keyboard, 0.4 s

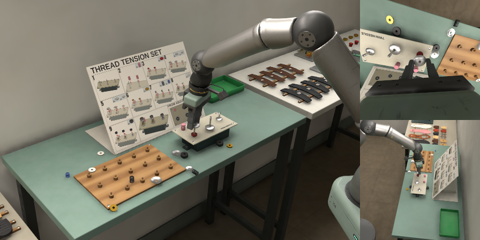R 76 734 1243, -8 100 5, -50 0 -87, 32. Base. Camera 1685, 2 50 86, 100 -4 0

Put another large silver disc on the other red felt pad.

> f24 x4
